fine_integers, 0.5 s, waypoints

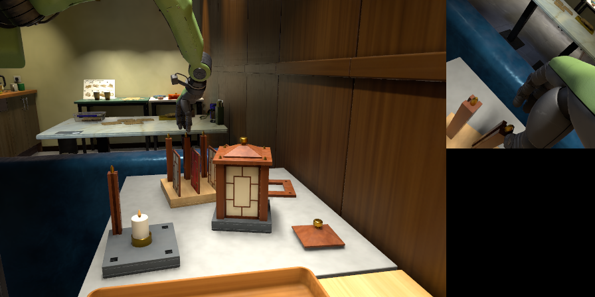R 421 -409 216, 0 0 -100, 56 83 0, 37, tips 15 21 125, 24 73 125, 6 73 125, -10 40 66. Base. Camera -427 -1021 402, 85 47 -25, 48 -88 0
42130,-40883,21602,9242,30003,16,3702,1514,2104,12472,2353,7282,12541,615,7331,12510,-1000,3983,6570,0,0,0

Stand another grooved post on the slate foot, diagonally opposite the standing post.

42319,-40944,17168,9249,30003,27,3732,1527,2113,12474,2355,7272,12538,618,7394,12527,-1002,3982,6581,1,0,1
